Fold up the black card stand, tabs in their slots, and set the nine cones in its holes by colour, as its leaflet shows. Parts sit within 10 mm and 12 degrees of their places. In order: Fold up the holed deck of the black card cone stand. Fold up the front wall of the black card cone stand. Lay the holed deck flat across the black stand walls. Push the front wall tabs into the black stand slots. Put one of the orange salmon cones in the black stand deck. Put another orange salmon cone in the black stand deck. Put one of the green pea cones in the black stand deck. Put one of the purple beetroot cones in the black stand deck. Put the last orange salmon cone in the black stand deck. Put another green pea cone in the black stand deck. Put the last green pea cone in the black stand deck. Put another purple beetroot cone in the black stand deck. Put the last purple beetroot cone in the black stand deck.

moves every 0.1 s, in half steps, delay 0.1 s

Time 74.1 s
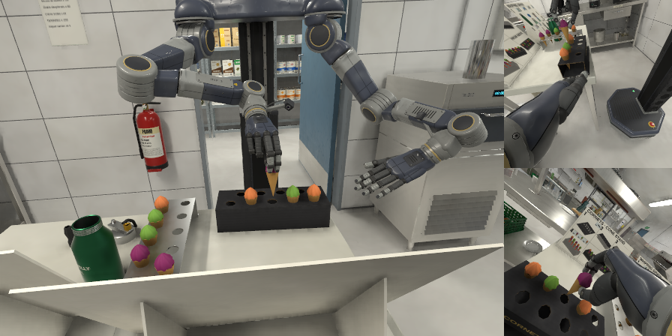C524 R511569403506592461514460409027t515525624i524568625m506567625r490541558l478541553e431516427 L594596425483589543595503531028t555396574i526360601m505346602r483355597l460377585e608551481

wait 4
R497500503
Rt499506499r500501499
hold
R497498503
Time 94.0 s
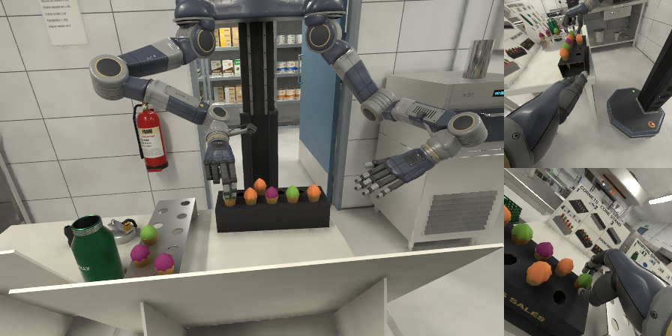C524 R484585403505592461515460409031t515522624i524569626m507569625r490542558l478541553e406515443 L594596425483589543595503531028t555396574i527359600m505346602r483355597l460377585e608551481

Rt500494500
R498492504r500499506l500498505
R498472507
R495452507r500499505l501499504
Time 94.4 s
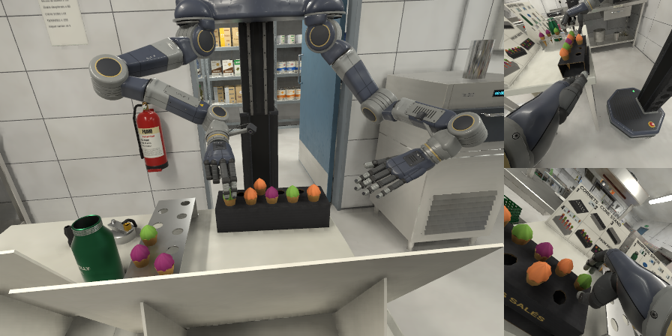C524 R484585403505592461515460409047t515516624i524578626m507578625r490541561l478540555e406515443 L594596425483589543595503531028t555396574i527359600m505346602r483355597l460377585e608551481

R490442503e486458502
R479446494500504500500e481454505
R456468469500510500500l500500501e473456518
R435488448502512499500e469456529
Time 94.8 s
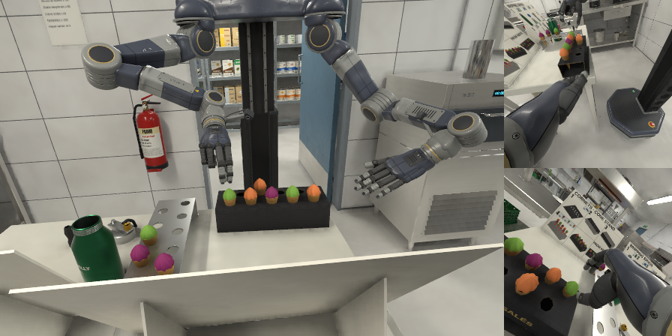C524 R481573403504592461513460409048t515515624i524578626m507578625r490540565l479539559e402507444 L594596426483589543595503531028t555396574i527359600m505346602r483355597l460377585e608551481

R424498438502514499500e470460530
R422502435502516499500e476472528
R423504437502516499500e484478521
R426504437500514500500e487480516
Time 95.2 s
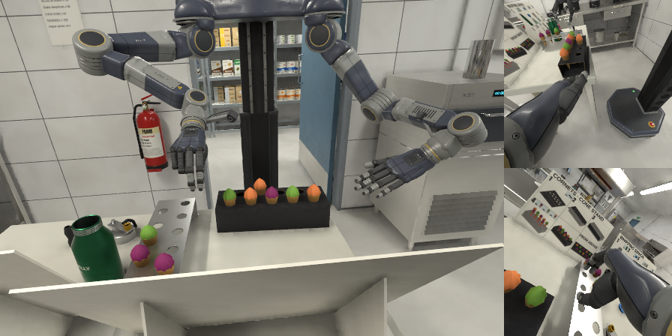C524 R465573390501592462503462408048t515515624i524578626m507578625r490540566l479539560e396499450 L594596425483589543595503531028t555396574i527359600m505346602r483355597l460377585e608551481

R426502437500514500500e494478508
R431502443500514500500e495484504 Li500500499
R450500459500510500500e500490500
R469500476500506500500
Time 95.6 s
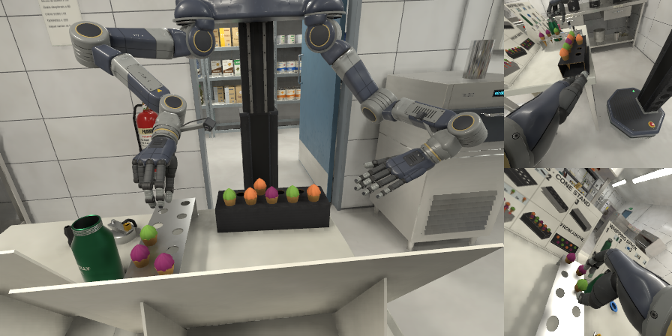C524 R449574376497593463493462408048t515515624i524578626m507578625r490540566l479539560e394494453 L594596425483589543595503531028t555396574i527359601m505346602r483355597l460377585e608551481

R484500487499504498500 Li500496495
R493500495
R496498498
hold
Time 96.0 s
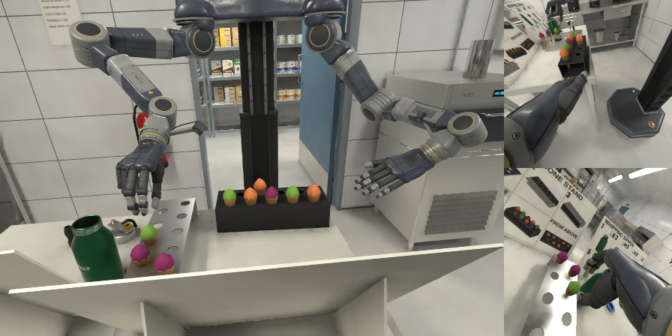C524 R444574372496593463490462408048t515515624i524578626m507578625r490540566l479539560e394494453 L594596425483589543595503531028t555396574i526360601m505346602r483355597l460377585e608551481

hold
R500500503
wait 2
R499520498
R498542494
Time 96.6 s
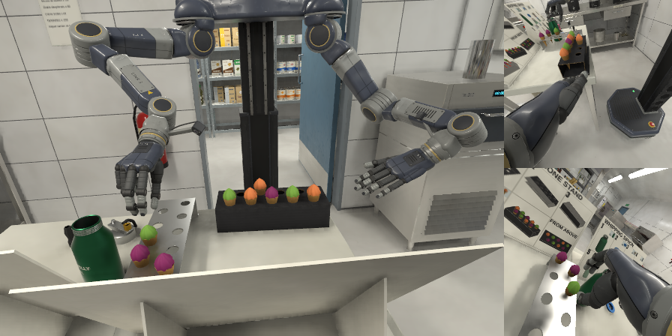C524 R444574371496593462490462408048t515515624i524578626m507578625r490540566l479539560e394494453 L594596425483589543595503531028t555396574i526360601m505346602r483355597l460377585e608551481

R498548491e509540489
R498542491e512532487
R498534494
R499526496
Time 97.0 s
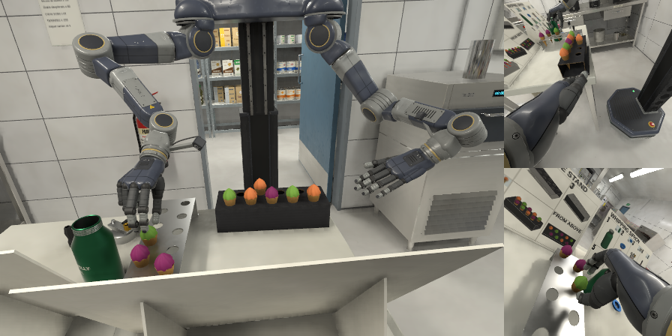C524 R444584369496593463490462408048t515515624i524578626m507578625r490540566l479539560e395502452 L594596425483589543595503531028t555396574i526360601m505346602r483355597l460377585e608551481

hold
hold
R500498503
Rt500509500i499490500m500491500
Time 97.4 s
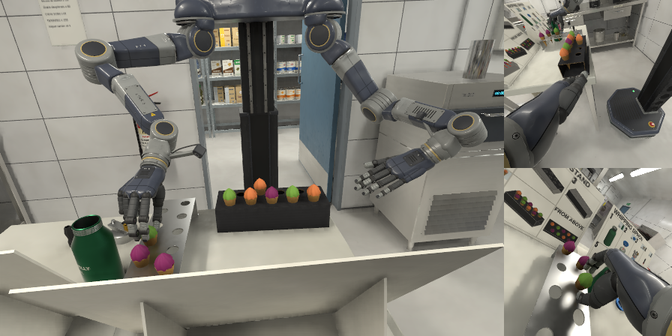C524 R443587368496593462490462408048t515515624i524578626m507578625r490540566l479539560e396505452 L594596425483589543595503531028t555396574i526360601m505346602r483355597l460377585e608551481

Rt500512500i499487500m500488500
Rt500512500i500488500m500488500
Rt500504500m500494500
Rt500500499i500496499m500498499
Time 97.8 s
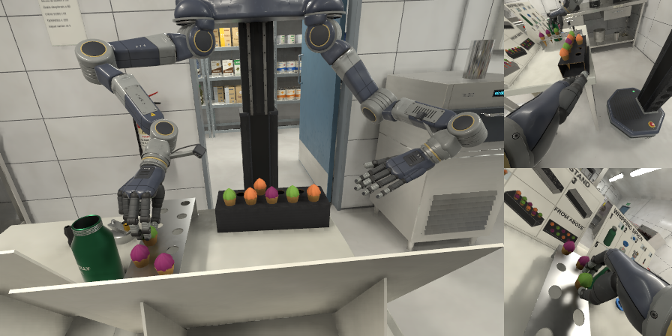C524 R443587368496593462490462408028t515525625i524568626m507568626r490540566l479539560e396505452 L594596425483589543595503531028t555396574i526360601m505346602r483355597l460377585e608551481

Rt501505498i499495498m500497498r500500499l500500499
Rt501507498i499494498m500496498r500500497l501500497
Rt501508499i499495499
R500492503r500500497
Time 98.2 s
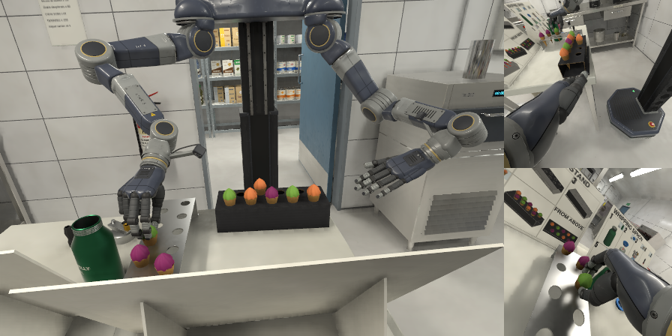C524 R443587368496593462490462408027t515525624i524567626m507567625r490540564l479539558e396505452 L594596425483589543595503531028t555396574i526360601m505346602r483355597l460377585e608551481

R500480503r500500497l500500498
R498456501l500500498
R498428501r500500497l500500498e498436494 Le500500497
R512414508l500501498
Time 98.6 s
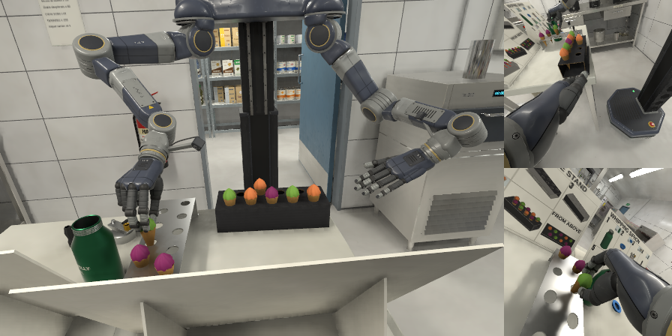C524 R443580368496593462490462408027t515525624i524566626m507567625r491540561l479539555e395502452 L594596425483589543595503531028t555396574i526359601m505346602r483355597l460377585e608551481

R531412521500498500500
R552432537501496502500m500498500r499501499l500501498e511450491
R572462549500492500500e519478479
R586484556500490500500e521500469
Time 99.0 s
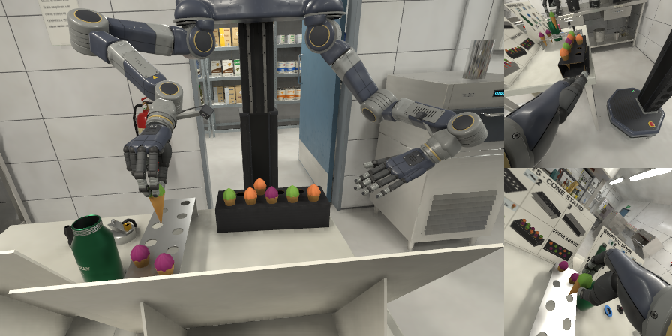C524 R452564374497593462492462408027t515525624i524566626m507567625r490540559l479540553e396487452 L594596426483589543595503531028t555396574i526359601m505346602r483355597l460377585e608551481

R589492559500490500500r500501499l500501499e526512462
R589492559500490500500e535522458
R589492559498492501500e540524451
R590492560498492501500e551528446
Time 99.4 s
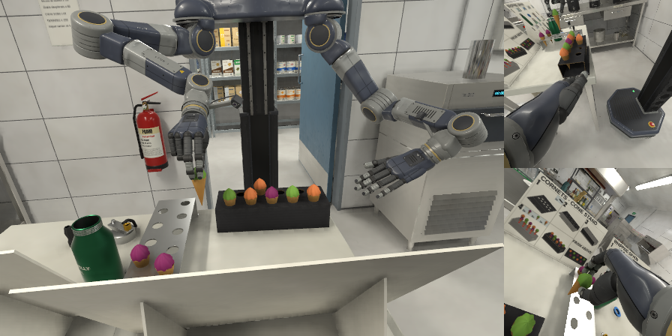C524 R472562387500593462499462407027t515525624i524566626m507567626r490541558l478541552e401489444 L594596425483589543595503531028t555396574i526359601m505346602r483355597l460377585e608551481

R590492560499490498500e558532448 Le500500497
R587492560500490500500e567534449
R587492560500490500500e580534449
R588494562500490500500e592536451
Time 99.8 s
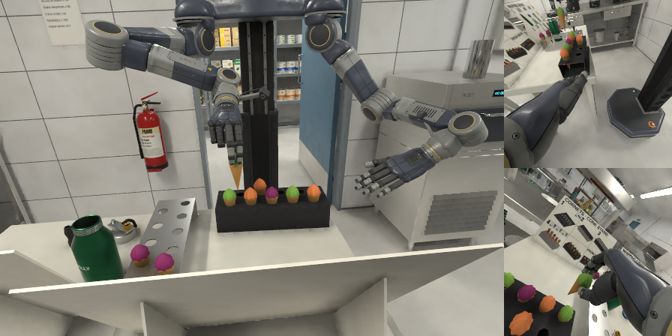C524 R492560399502592461506461408027t515525624i524566626m507567626r490542558l478541552e414496432 L594596425483589543595503531028t555396574i526359601m505346602r483355597l460377585e608551481

R589492559500490500500e599536459
R585502557500492500500e597538466
R576522553499492498500e597544479
R556536539499494498500e572540489
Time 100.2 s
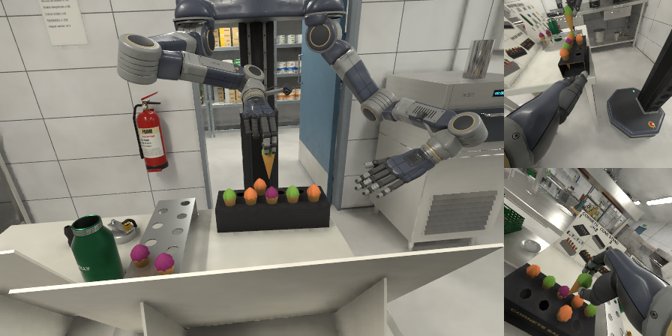C524 R512560412505592462512461409027t515525624i524566626m507567626r490542558l478541552e435504422 L594596425483589543595503531028t555396574i526359601m505346602r483355597l460377585e608551481

R524540519
R502532506500498500500
R497520503
R498510501
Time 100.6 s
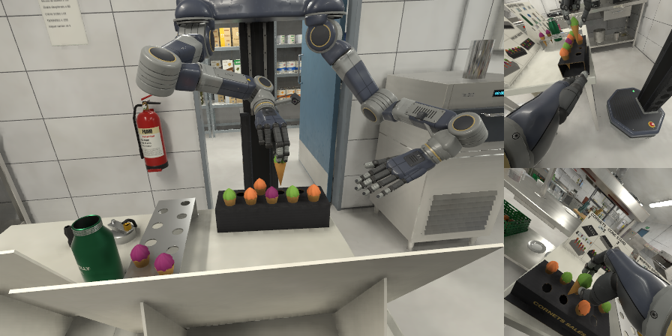C524 R517568416506592461514461409027t515525624i524566626m507567626r490542558l478541552e446512421 L594596425483589543595503531028t555396574i526359600m505346602r483355597l460377585e608551481

R500504503
hold
R498500501
hold
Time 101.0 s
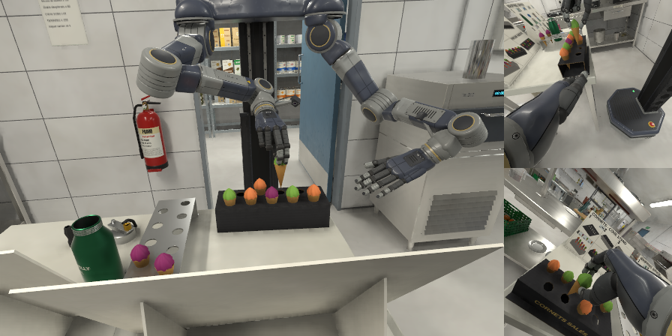C524 R518569416506592461514461409027t515525624i524566626m507567626r490542558l478541552e446512422 L594596425483589543595503531028t555396574i526359600m505346602r483355597l460377585e608551481

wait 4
R497498503
hold
hold
hold
R496506501497500505500
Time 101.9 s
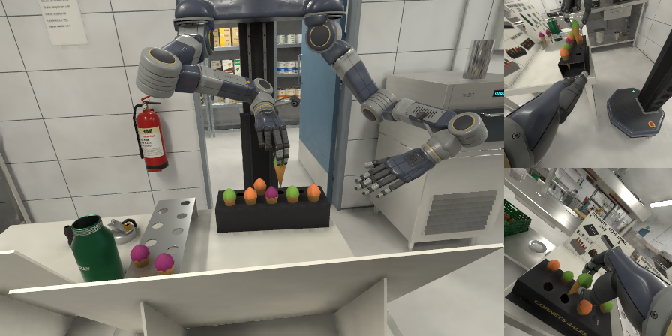C524 R517569416506592461514461409027t515525624i524566626m507567626r490542558l478541552e446512422 L594596425483589543595503531028t555396574i526359600m505346602r483355597l460377585e608551481

R496516501492500509500
R497532503494500508500e521512500
R497544503497500505500e521516503
R497548503e515520506
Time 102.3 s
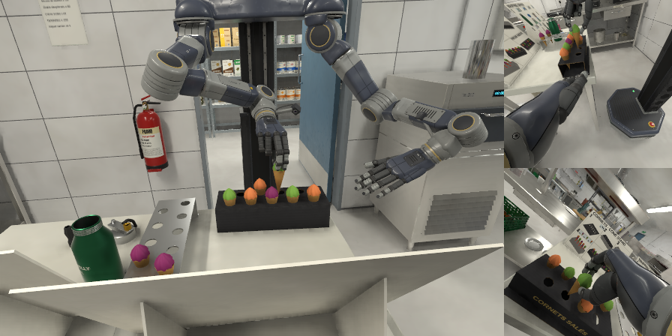C524 R517575415501591458517458411027t515525624i524566626m507567626r490542558l478541552e449514422 L594596425483589543595503531028t555396574i526359600m505346602r483355597l460377585e608551481

R497548503
R497538503500500500500
R497526503t501506499i500497499r500501500
R498514501t500502500i500499500m500499500r500501500
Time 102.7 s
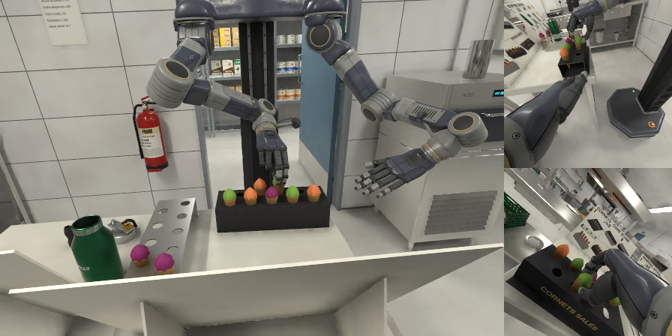C524 R517583415500590457517458411027t515525624i524566626m507567626r490542558l478541552e451519423 L594596425483589543595503531028t555396574i526359600m505346602r483355597l460377585e608551481

Rt500499500i500501500m500501500r500499500
Rt500498500i500502500m500502500r500499500
Rt500497500i500503500m500504500 Li500500499
Rt500496500i500504500m500505500
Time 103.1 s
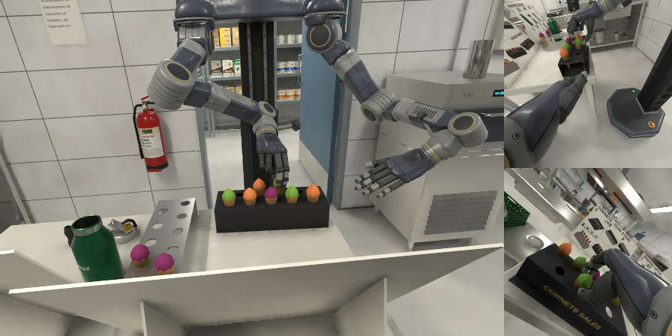C524 R517585415500590457517458411030t515523625i524568626m507569626r490541558l478541552e451520423 L594596425483589543595503531028t555396574i526359600m505346602r483355597l460377585e608551481

Rt500492500i500511500m500510500r500500502l500500502
Rt500494500i500509500l500499503 Li501496495
R498484504m500505499r500499506
R496460508l501497504
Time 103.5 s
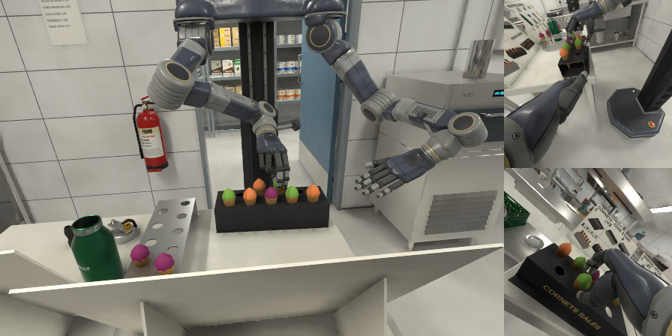C524 R517585415500591457517458411047t515516625i524578626m507578626r490541560l478541554e451520423 L594596425483589543595503531028t555396574i526361602m505346602r483355597l460377585e608551481

R490442506r500500504l501498503e488470492
R480436498500502500500i499500499r500500502l501499503e478460490
R459454477500504500500r500500502e452458496
R435480450500506497500e419456506
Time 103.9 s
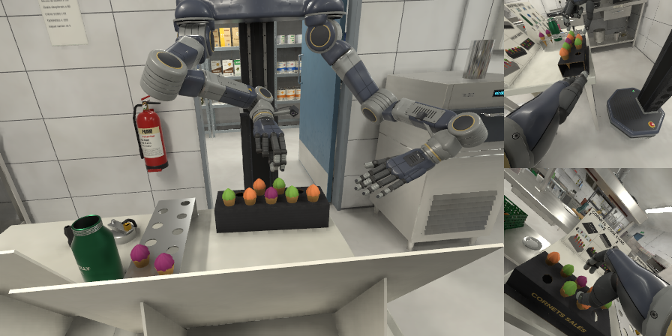C524 R514573415500591458516458411048t515515625i524579625m507579625r490540565l479539558e448514422 L594596426483589543595503531028t555396574i527360601m505346602r483355597l460377585e608551481

R421496434500508497500l500500501e405454515
R415502430500508497500l500500501e409452522
R416502432502508496500e415454530
R418500430503508497500e423452533
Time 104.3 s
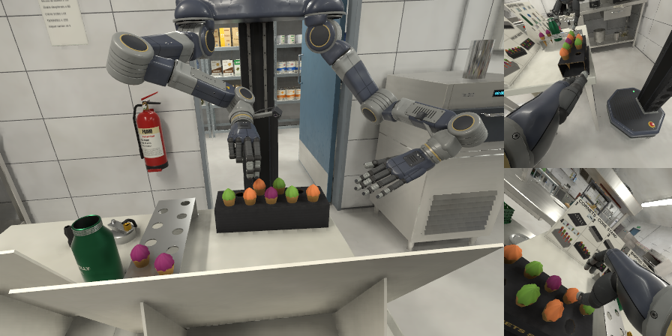C524 R496572400499591458510458410048t515515625i523579625m507579625r490540566l479539559e429504424 L594596425483589543595503531028t555396574i527360601m505346602r483355597l460377585e608551481

R418500430502508499500e433458535
R418502430500508497500e443462535
R418502430500508497500e450466534
R418500430500508497500e448490541
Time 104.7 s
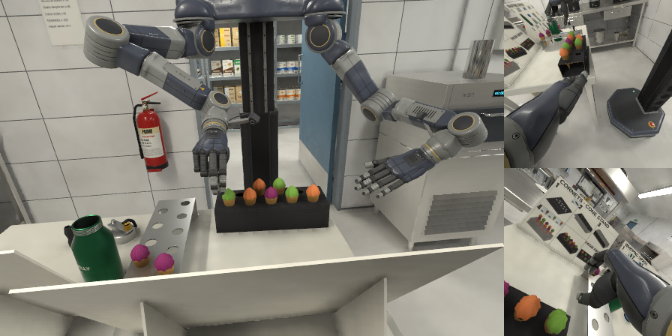C524 R481573386498591459504460409048t515515625i523579625m507579625r490540566l479539559e414494432 L594596426483589543595503531028t555396574i527360601m505346602r483355597l460377585e608551481

R418500430500510497500e451504541
R416502432502510499500
R418500430502508499500
R418500430500508497500e484486516
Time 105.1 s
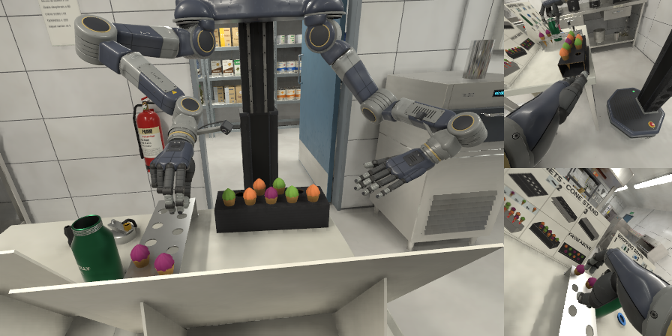C524 R460573369497592461497461408048t515515625i523579625m507579625r490540566l479539559e404492441 L594596425483589543595503531028t555396574i527360601m505346602r483355597l460377585e608551481

R431500443500506497500
R455498462499504498500
R475498479500504500500
R487498490
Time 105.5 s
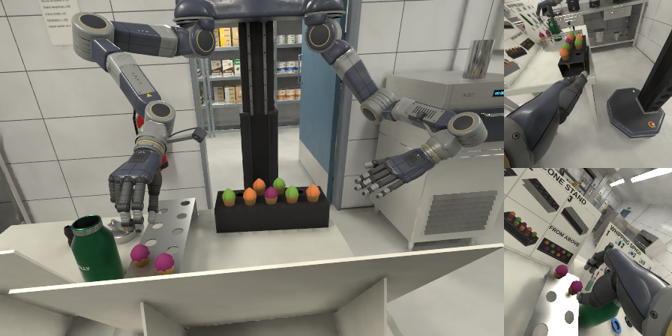C524 R447574357497592462492461408048t515515625i523579625m507579625r490540566l479539559e402491443 L594596425483589543595503531028t555396574i527360601m505346602r483355597l460377585e608551481

R492498496
R496498498 Li500497496
hold
R500500503
